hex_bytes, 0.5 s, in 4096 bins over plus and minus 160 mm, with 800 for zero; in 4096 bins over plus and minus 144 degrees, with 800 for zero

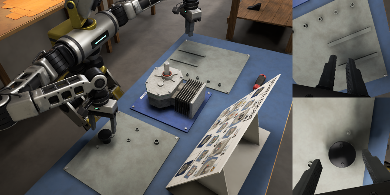R -209 677 567, -5 98 -17, -97 -1 26, 70. L 161 563 1031, 0 100 0, -37 0 93, 18. Base. Camera 1577, -5 68 73, 100 7 0

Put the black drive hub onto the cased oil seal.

8158148578028058015C2800800800800800800D52800800800
